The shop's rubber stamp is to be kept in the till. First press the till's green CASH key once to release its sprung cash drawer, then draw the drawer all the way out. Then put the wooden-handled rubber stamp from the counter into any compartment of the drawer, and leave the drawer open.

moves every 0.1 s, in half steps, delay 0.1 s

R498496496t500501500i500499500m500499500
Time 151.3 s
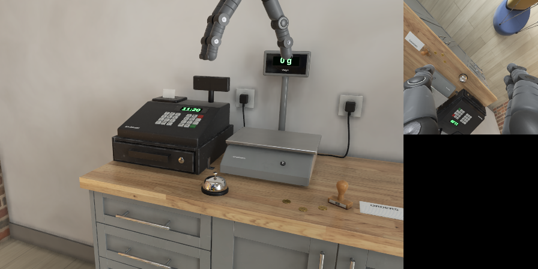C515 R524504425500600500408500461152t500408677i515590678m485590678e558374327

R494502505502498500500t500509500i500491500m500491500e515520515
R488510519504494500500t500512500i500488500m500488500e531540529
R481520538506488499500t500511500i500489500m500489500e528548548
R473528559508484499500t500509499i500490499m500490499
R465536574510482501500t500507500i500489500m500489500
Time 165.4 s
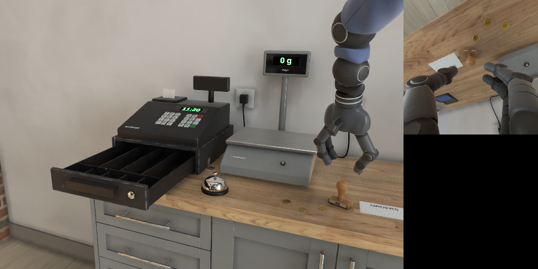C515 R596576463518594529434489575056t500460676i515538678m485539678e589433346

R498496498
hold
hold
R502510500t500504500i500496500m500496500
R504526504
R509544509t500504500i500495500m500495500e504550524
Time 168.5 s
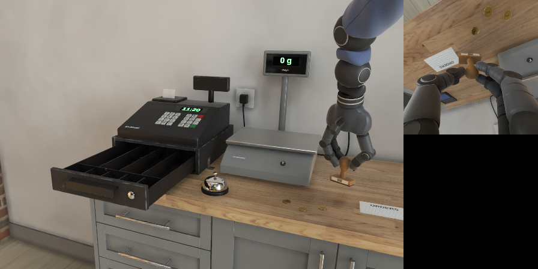C515 R599577468518594529434489575021t500477676i515520678m485522678e589438349

Rt500510496m500490497
Rt500511496i500493498
hold
hold
R484486501t500511496m500489497
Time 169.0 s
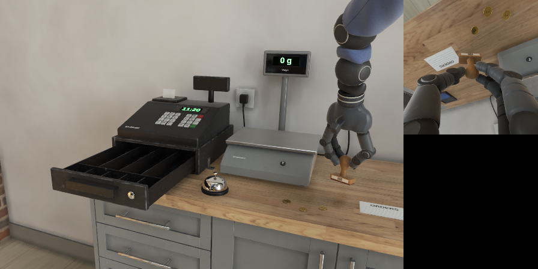C515 R599576468518594529434489575020t500478676i515520678m485522678e589437348

R468476505t500512496
R447464509
R429458513e497512514
R411454518i500492497e496518520
R402456521500498500500m500488496e496526524
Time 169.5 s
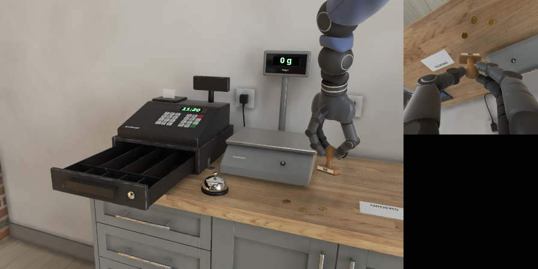C515 R589570470518594529434489575020t500478676i515520678m485522678e589437349

R409466518500484500500t500513495i500491497
R425478513500470500500
R433486512500462502500
R433490512500460502500
R431492512500460500500
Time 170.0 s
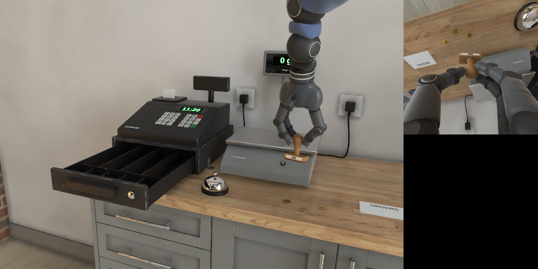C515 R568563475513594532422489562020t500478676i515519677m485522678e588438352

R431496512500460500500
R431496514500460500500
R431496514500460502500e498524518
R429496513500460502500e494522523
R431496512500460502500
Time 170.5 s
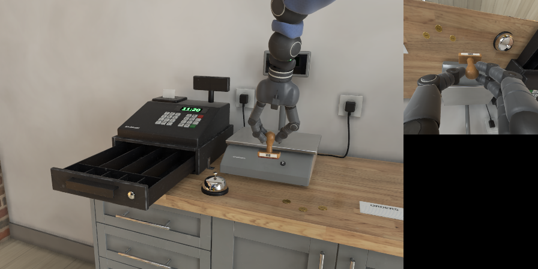C515 R548563480499594534404490527020t500478676i515519677m485522678e587442356

R431496512500462500500
R431494514502460500500
R429494515502460502500
R431496514500460502500
R429496515500460502500
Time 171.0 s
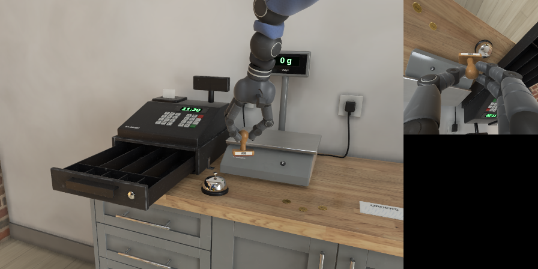C515 R529563485487594532401489491020t500478676i515519677m485522678e583443363

R429494515500460500500
R431494512500462500500
R429494515502460502500
R431496514502460502500
R433496514500462502500
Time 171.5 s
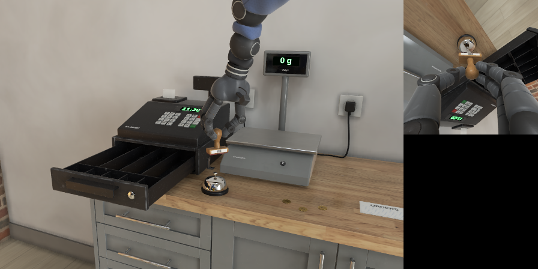C515 R511563489477594525410490457020t500478676i515519677m485522678e572434375

R431496514500462502500
R431496514500460500500
R429494515502460500500
R429494515500460500500
R431496514500462502500
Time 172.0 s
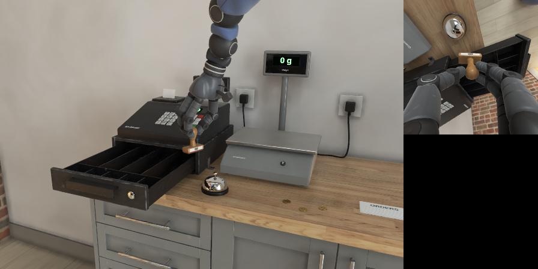C515 R492563494470594515431490428020t500478676i515519677m485522678e558426389

R433498514500462502500
R441506511502462502500
R447514511502464500500
R459532508500474500500
R466550505500486500500
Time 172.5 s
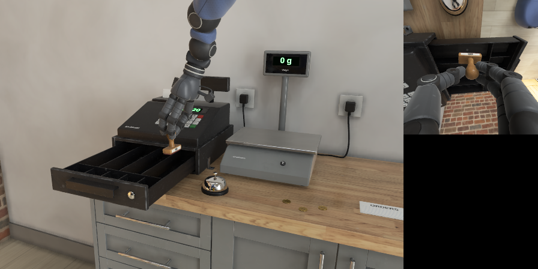C515 R478565497467594505457489410020t500478676i515519677m485522678e541423401

R480566502
R490572499
R500566496502500502500
R502554496
R500536496
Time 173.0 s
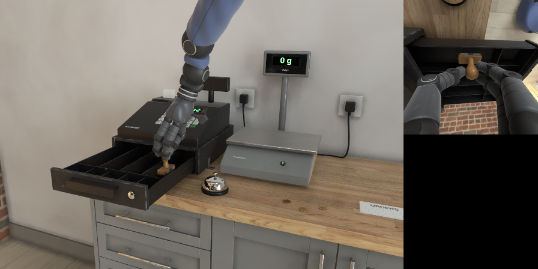C515 R473583499466594502463489408020t500478676i515519677m485522678e534432409

R498524496t500509497i500494498m500491497
R498510498t500503499i500498499m500497499
R498504496t500499500i500501500m500501500
Rt500498500i500502500m500502500
R500498496t500497500i500504500m500503500
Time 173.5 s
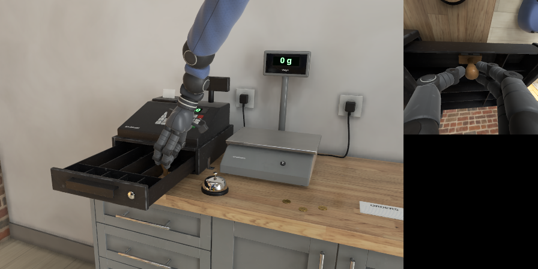C515 R473589499466594503463489408023t500476677i515520677m485523678e533436411

Rt500496500i500505500m500504500
Rt500492500i500510500m500509500
Rm500507500
hold
R500494498t500497500i500504501m500503500
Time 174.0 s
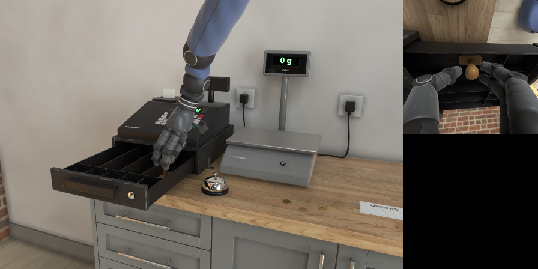C515 R473589499466594503463489408040t500468677i515530678m485531678e533436411

R502488498t500490500i500510501m500510500
R504480496t500496500i500504501m500504500
R506474495t500489500i500511500m500510500
R510468495t500485500i500516500m500515500
R514452497t500483500i500517500m500517500
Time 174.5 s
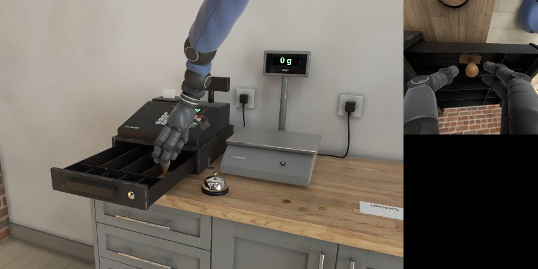C515 R474585498466594503463489408058t500459677i515539679m485540679e534434410

R520438496
R526422496
R530414493
R528418495
R522428496
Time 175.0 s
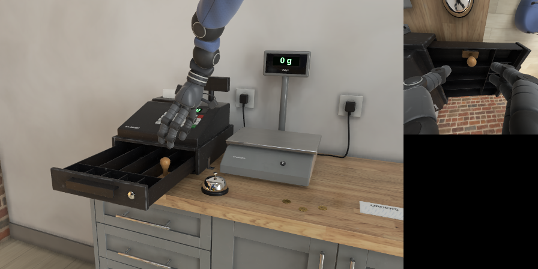C515 R481568498466594503463490408087t500444677i515554679m485554679e540425403

R514448497
R510464497
R504482498
hold
hold
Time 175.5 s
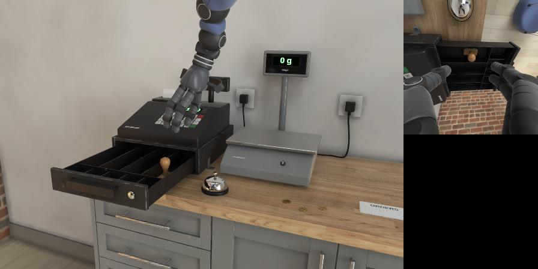C515 R484558498466594503463489408087t500444677i515554679m485554679e542419398

R500496496
hold
hold
hold
hold
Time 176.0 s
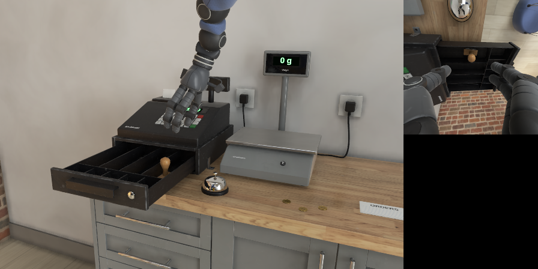C515 R484558498466594503463489408087t500444677i515554679m485554679e542419398

hold
hold
hold
hold
hold
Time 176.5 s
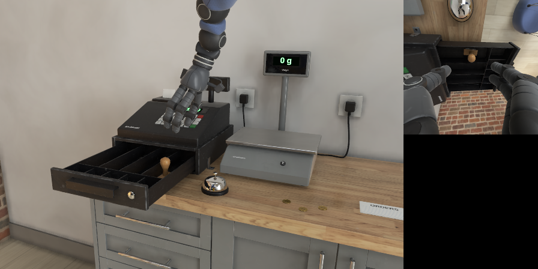C515 R484558498466594503463489408087t500444677i515554679m485554679e542419399

done
